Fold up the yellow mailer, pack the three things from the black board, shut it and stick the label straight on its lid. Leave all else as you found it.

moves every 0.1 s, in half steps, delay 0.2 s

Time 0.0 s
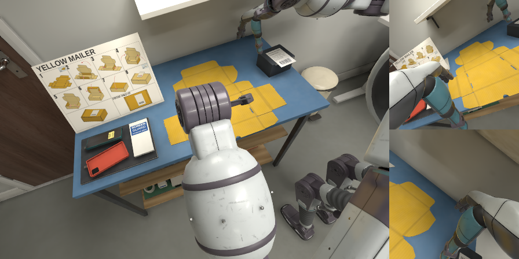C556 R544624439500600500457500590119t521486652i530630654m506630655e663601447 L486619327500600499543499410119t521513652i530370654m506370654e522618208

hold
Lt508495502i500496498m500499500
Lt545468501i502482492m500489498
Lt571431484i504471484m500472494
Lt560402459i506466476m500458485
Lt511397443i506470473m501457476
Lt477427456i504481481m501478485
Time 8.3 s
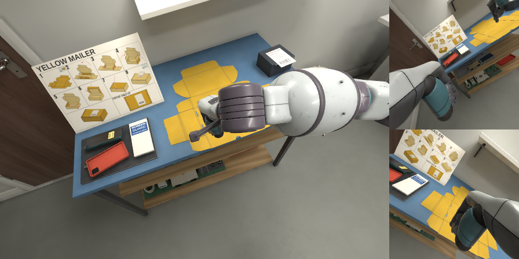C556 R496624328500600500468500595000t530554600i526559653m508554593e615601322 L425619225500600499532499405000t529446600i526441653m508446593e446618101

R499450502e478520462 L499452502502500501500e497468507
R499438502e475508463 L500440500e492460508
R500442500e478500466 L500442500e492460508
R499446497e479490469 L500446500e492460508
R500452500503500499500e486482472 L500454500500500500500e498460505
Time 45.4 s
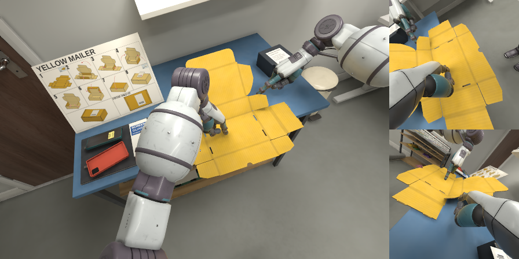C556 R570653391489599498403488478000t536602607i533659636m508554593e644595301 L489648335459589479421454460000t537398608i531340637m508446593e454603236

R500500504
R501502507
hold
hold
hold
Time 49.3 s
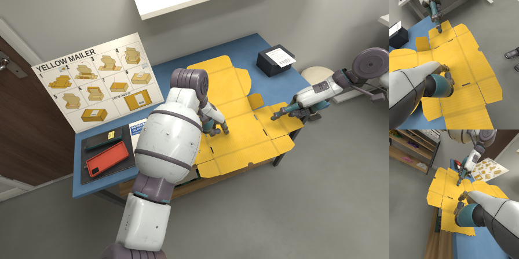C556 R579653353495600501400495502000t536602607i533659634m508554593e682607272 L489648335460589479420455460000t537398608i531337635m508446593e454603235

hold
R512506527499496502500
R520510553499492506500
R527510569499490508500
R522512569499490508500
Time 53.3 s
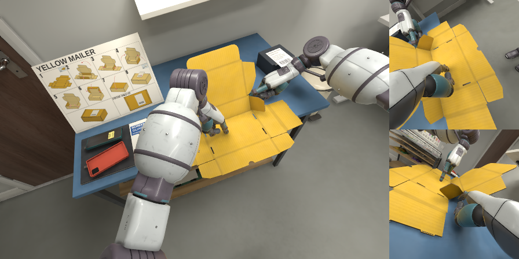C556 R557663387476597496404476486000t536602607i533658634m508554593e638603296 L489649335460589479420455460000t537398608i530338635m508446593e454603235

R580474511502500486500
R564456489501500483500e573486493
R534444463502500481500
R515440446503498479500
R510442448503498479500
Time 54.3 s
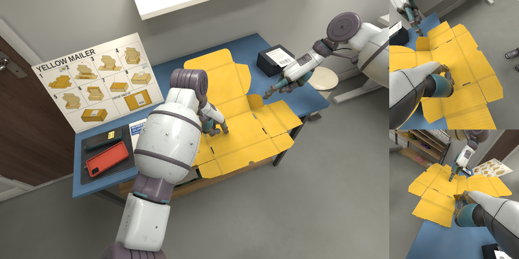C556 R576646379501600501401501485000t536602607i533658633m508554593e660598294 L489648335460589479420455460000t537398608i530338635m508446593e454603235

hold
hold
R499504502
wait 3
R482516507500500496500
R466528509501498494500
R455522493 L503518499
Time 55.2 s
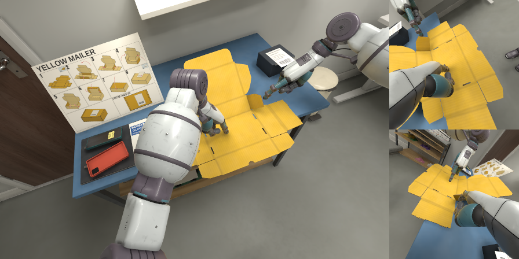C556 R575647379500600501401500485000t536602607i533658633m508554593e660598294 L489648336460590479420455460000t537398608i530338635m508446593e454603235

R460504476
R459498469
R455504474
R448514484i500500499
R448524495
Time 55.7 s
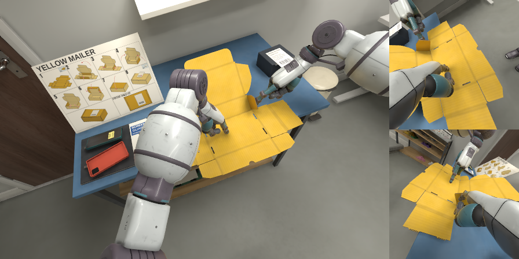C556 R565649375503600501401503484000t536602607i532658633m508554593e655600294 L489649335461590479420456460000t537398608i530337634m508446593e454604235

R453528503
R463530510i500501499
R473526512i500500499 L503516499
R486520511i500500499
R513490499i500500499
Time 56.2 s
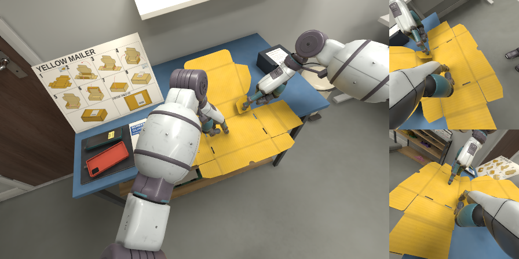C556 R554655375503600501401503484000t536602607i532658632m508554593e647602295 L489649335461590479420456460000t537398608i531337634m508446593e454604235

R546462490i500500499
R577454499i500500499
R591468512i500500499e564478493
R593482517e560478493
R582488508498502499500
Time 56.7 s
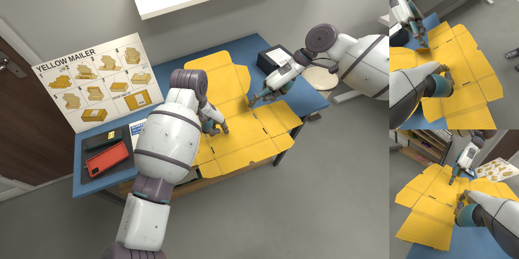C556 R563649374503600502401503484000t536602607i533657630m508554593e652601294 L489649335460590479420455460000t537398608i530337634m508446593e454603235

R558510469498508504500
R534528428499514508500 L501518498
R521542402497518512500
R518538405497520512500 L503516497
R511526439
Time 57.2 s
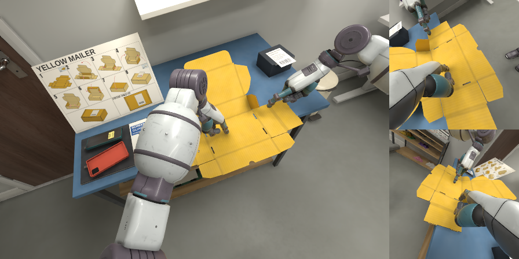C556 R578650366500600501400500491000t536602607i533657630m508554593e669601286 L489649336461590479420456460000t537398608i531337634m508446593e454603235

R503512477498504504500
R497502501499500502500
hold
R499504502
hold
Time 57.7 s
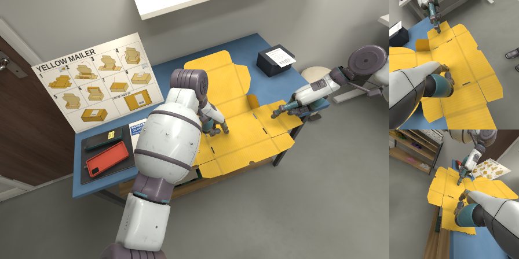C556 R579654356495600501400495498000t536602607i533657630m508554593e680606275 L489649336460590479420455460000t537398608i531337634m508446593e454603235

R502502496500502500500
R503506464500508500500
R504508427499512502500
R505508404499516502500
R506506402499518502500
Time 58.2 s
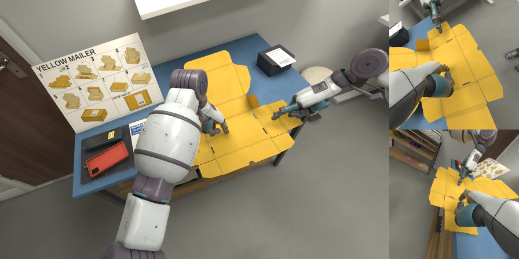C556 R580654351495600501400495502000t536602607i533657630m508554593e681606273 L489649336461590479420456460000t537398608i531337634m508446593e454603235

R506508402499518502500
R504510401499516502500
R503510403500516500500
R501512404498516499500
R489528410
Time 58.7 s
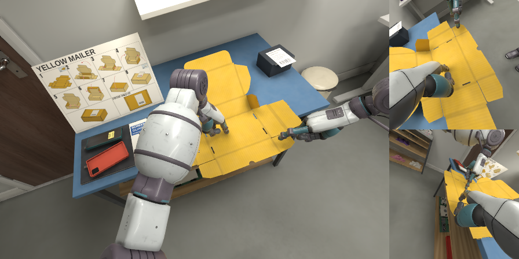C556 R581656327494600502402494517000t536602607i533657630m508554593e697607256 L489649335461590479420456460000t537398608i531337634m508446593e454603235

R474544421499504502500
R452550444499502502500
R437544464500504500500
R431538478
R432538485498504499500
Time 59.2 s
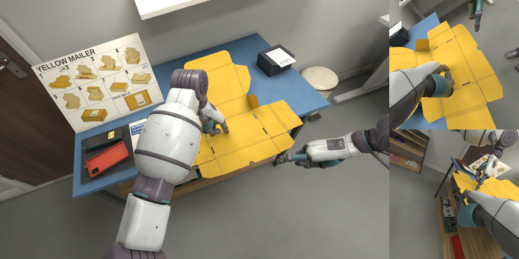C556 R575664307494600502403494524000t536602607i533657630m508554593e701610243 L489649335460590479420455460000t537398608i530337634m508446593e454603235

R437524520
R448508549
R468474547
R487448525
R492426523 L502518496
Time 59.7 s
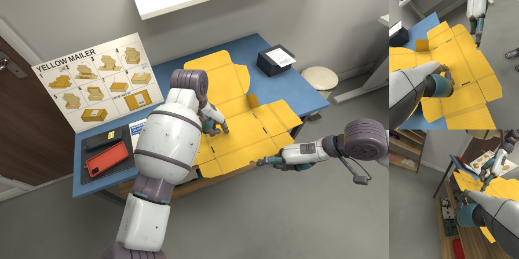C556 R560669310495600501404495526000t536602607i535654632m508554593e686621246 L489649336460589479420455460000t537398608i528336633m508446593e454603235

R490424533
R485436554500500500500
R481452573499496502500
R478474584499494502500 L502518496
R478494584498494499500 L502520496
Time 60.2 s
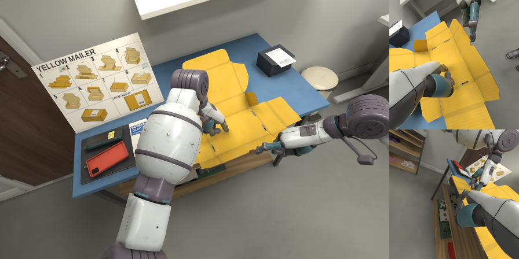C556 R557653318495600502403494523000t536602607i537652633m508554593e682619255 L489649336460589479421455458000t537398608i526334631m508446593e454603235

R479510574
R482520560
R490524542
R497520527501502498500
R516506514501494498500
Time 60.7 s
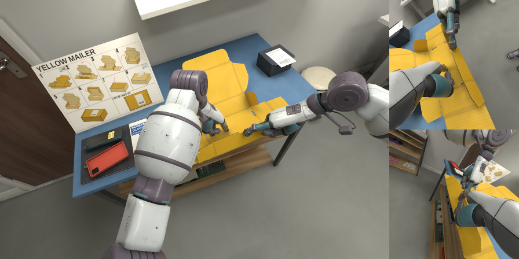C556 R552653334494600501402493518000t536602607i536657630m508554593e672617267 L489649336461590480420456458000t537398608i526334631m508446593e454604235

R537494505501484498500
R551488503498478499500
R555490498498478499500
R569498491i499499500e549480482
R588508484499496497500i500500499
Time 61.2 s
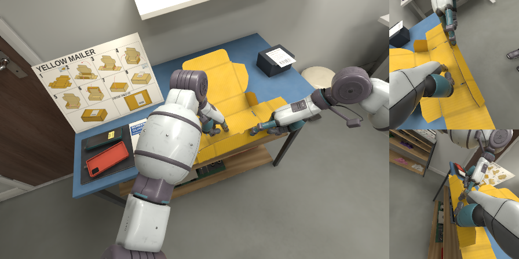C556 R558652336493600501400493506000t536602607i534658630m508554593e675614269 L489649336461590480420456458000t537398608i526334632m508446593e454604235

R603516490
R603514504
R595512513
R574506521
R532506540
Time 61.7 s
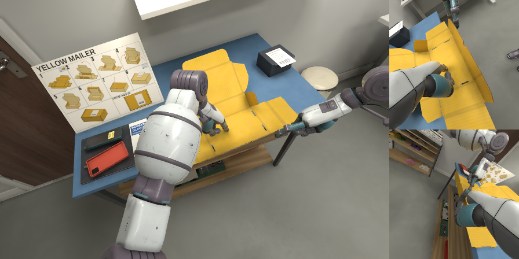C556 R581654334494600501400494502000t536602607i533658629m508554593e690608262 L489649336461590480420456458000t537398608i526334632m508446593e454604235

R487506560
R451508562
R433510547i500500499
R427512522 L502520496
R426514500
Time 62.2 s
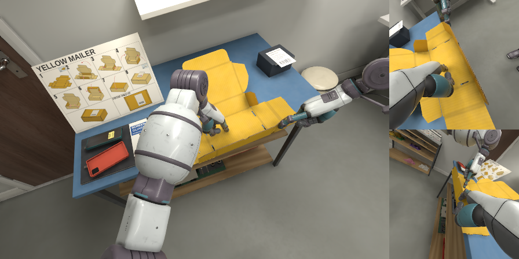C556 R582656345494600500400494502000t536602607i534657629m508554593e689607265 L489649336461590480421456458000t537398608i526334632m508446593e454604235

R434516477
R443514462 L502518496
R460510452
R477506453i500500499
R499500482500506500500i500500499
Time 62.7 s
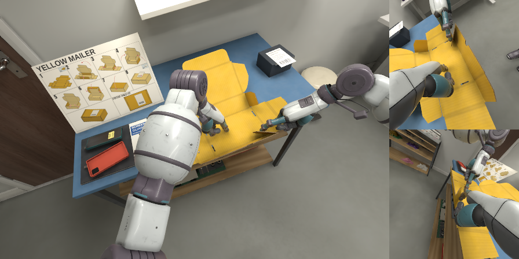C556 R566658342494600500400494502000t536602607i533657628m508554593e677612269 L489649336461590480420456459000t537398608i527334632m508446593e454604235

R513496515500514500500t502499499i500500499
R521490537501520498500t502498499i500500498 L502518495493502510500
R524492539499520497500t501500499
R538494523500522504500t499501500
R553498504502524510500t499501500
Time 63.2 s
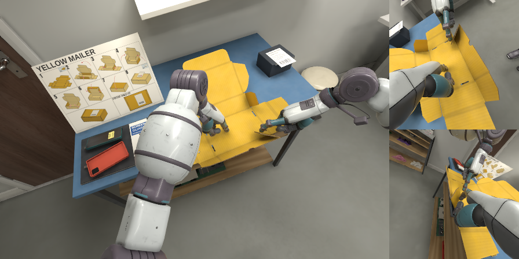C556 R567657342495600501401495513000t538601606i533657626m508554593e679613267 L489649336461590480420456458000t537398608i527334632m508446593e454604235

R563504491504524515500
R562504488504524515500
R551512474506524516500
R537520460506522516500
R530528447506522516500
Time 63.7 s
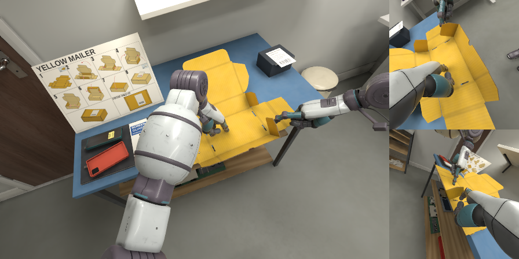C556 R580657342486599505407485532000t537602606i533657625m508554593e691611256 L489649336461590480420456458000t537398608i527334632m508446593e454604234

R526528450507520514500
R516520468505514509500
R507508488503506503500
R499502502
hold
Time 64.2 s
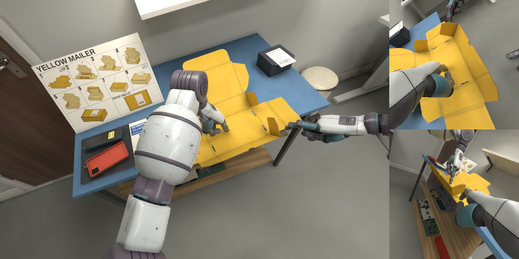C556 R586661332477596513415473546000t537602606i533657625m508554593e702612236 L489649336461590480420456458000t537398608i526334632m508446593e454604234

L502520496
hold
hold
R500502500 L502518496
hold
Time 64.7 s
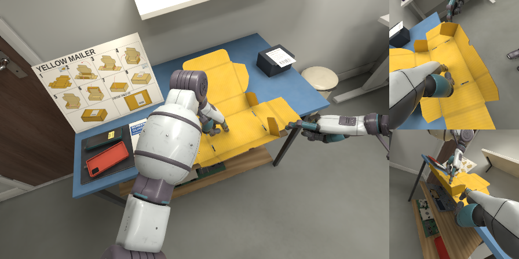C556 R586662332477596513415473546000t537602606i533657625m508554593e702612236 L489649336461590480420456458000t537398608i527334632m508446593e454604234

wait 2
R501518487504506506500
R503536473506514511500
R505548459509518515500
R503542464509516515500e490532413
R502530477507510510500e492522440
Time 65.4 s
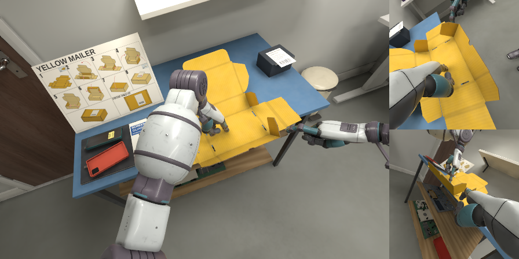C556 R586666329473595517419468550000t537602606i533657625m508554593e702614230 L489649336461590480420457459000t537398608i527334632m508446593e454604234

hold
hold
hold
R500502500
R501516513
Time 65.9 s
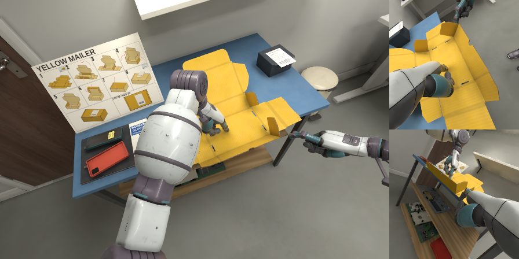C556 R587670325469592523424462553000t537602606i533657625m508554593e701618218 L489649336461590480420456459000t537398608i527334632m508446593e454604235

R502544536500496500500
R494554559500494500500
R479538572
R474506559
R484478532 L501520494
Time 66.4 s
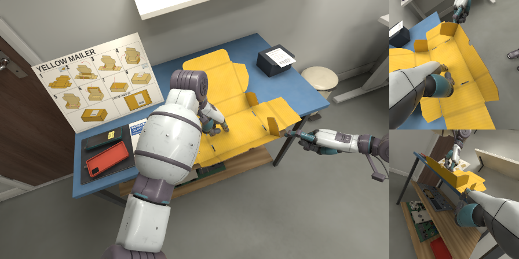C556 R586678332468592522423462551000t537602606i533657625m508554593e700618225 L489649336461590480420456458000t537398608i527334632m508446593e454604235

R496460514500494500500
R502456516500484500500i500501498
R501452527499474497500
R496450533495466496500
R490450533496466494500
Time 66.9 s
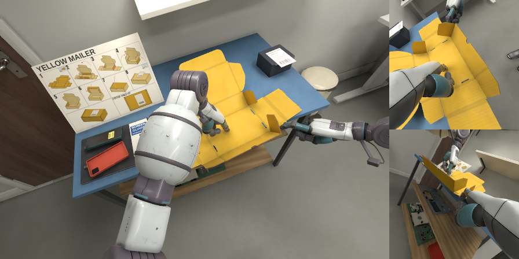C556 R583671339468593519419462545000t537602606i534653627m508554593e698616236 L489649336461590480420456458000t537398608i526333630m508446593e454604234

R486460527496470494500 L500520496
R484470521496476494500
R482472521495480496500
R477474523496482494500
R470478519496482494500
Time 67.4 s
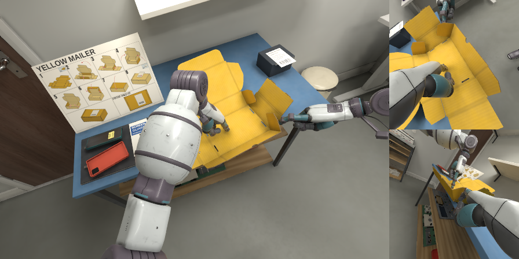C556 R581662345470595509408468523000t537602606i534652627m508554593e697608253 L489649336461590480420456458000t537398608i526333630m508446593e454604235

R464480517497482492500
R462482516497482492500
R465486520499478493500
R472492525498474495500
R493490541499470497500
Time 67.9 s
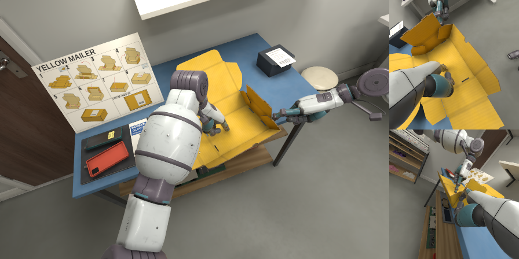C556 R574657349474597503404474508000t537602606i533653626m508554593e689608264 L489649336461590480420456458000t537398608i525332630m508446593e454604235

R522482564498468504500
R542466579498468510500
R543450582497468512500
R534432567498474505500
R523420543500486496500
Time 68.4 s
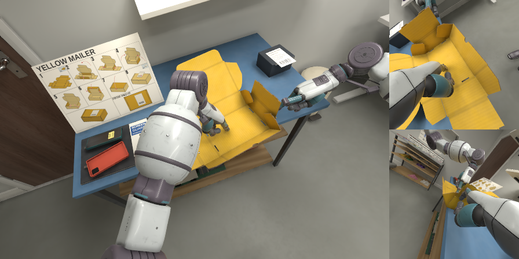C556 R577651362470595496406470483000t537602606i533656625m508554593e677605277 L489650336461590480420457458000t537398608i526332630m508446593e454604234

R515412520501496487500
R508408508502500486500
R501428503503500488500
R499464502i500500499
hold
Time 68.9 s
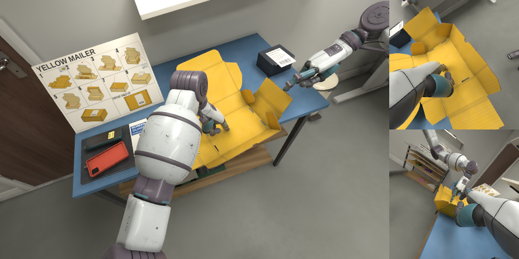C556 R582630369476597494407475474000t537602606i533656624m508554593e674596288 L489650336461590480420457458000t537398608i525332630m508446593e454604234

R501502503 L501520494
hold
hold
hold
R467490501500506496500t488453541i492477520
R435480498500514489500t484433547i488445531e482492516
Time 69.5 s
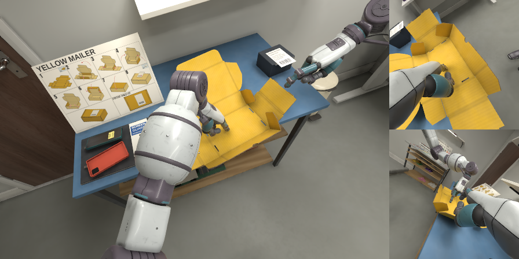C556 R582627369477597495406476474000t537602606i533656624m508554593e674594289 L489650336461590480420457458000t537398608i526332630m508446593e454604234

R414472497501516487500i491446525e475490522
R417474496503516488500t494468510i497463510e472490523
R417474496502516490500t498480502i500484502
R419474495502518490500t500468500i501490500 L501518494
R425494487502524490500t500472500i501490500
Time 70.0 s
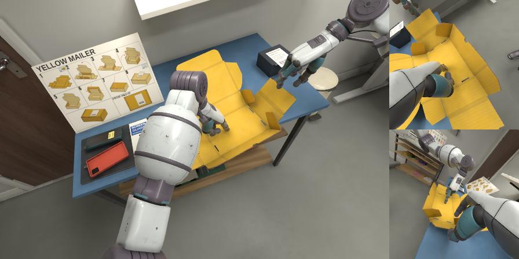C556 R566622368485599497402485484020t522535653i521598655m508554593e670592293 L489650336462590480420457458000t537398608i525332630m508446593e454604234

R430514476502528490500i501490500
R435528469500532491500t500503500i500498500
R436528467500534491500t500519499i501490497m500500498
R434528467500534491500t500505500i500497500m500500501
R437532470500532491500t500501500i500498501m500500501
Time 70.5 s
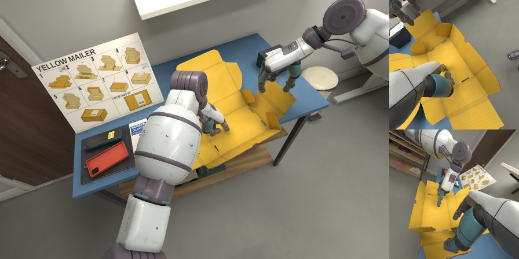C556 R548623364495600500400495507040t522510653i523586655m508554593e662593296 L489650336461590480420457458000t537398608i525332630m508446593e454604234

R447544477501534494500t500501500i500500501m500500501
R461560480500534496500t500507500i500499500
R470570484499534497500t500510500
R473570486501532498500t500511500
R482572492501524498500t500511500
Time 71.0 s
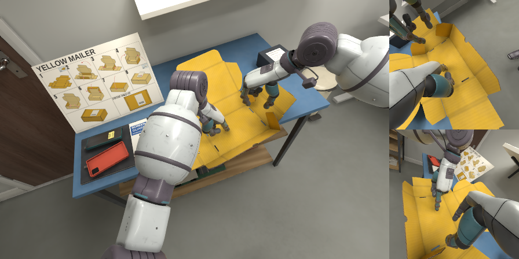C556 R535633357501600499407501536027t522520653i523582655m508554593e656600294 L489650336461590480420457458000t537398608i525332630m508446593e454604234

R491572496501512498500t500504499i500495499
R497574501501506498500t501515497i502483496m500500497
R500568500502504501500t500501500i500501500m500501500
R500546500t499501501m500500501
R500520500
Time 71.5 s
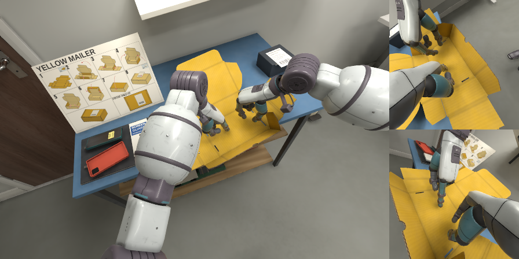C556 R532651356502600499413503550006t522537652i524571653m508554591e652608288 L489650336461590480420457458000t537398608i526332630m508446593e454604234

R499502502
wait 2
R499506502
R499512502
R500518500i499501501
R500522500
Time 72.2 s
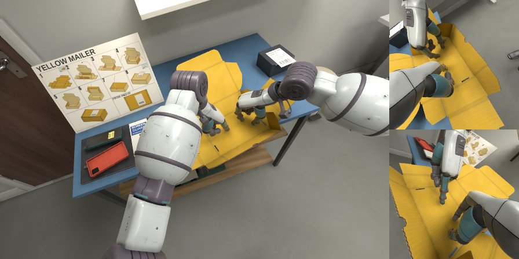C556 R532654355501600500414502550013t521534653i523581654m509554593e652610286 L489650336461590480420457458000t537398608i525332630m508446593e454604234

R502528501
R502532501i499503501 L500522496
R503534499i499504501
hold
Rt501501500i499505501
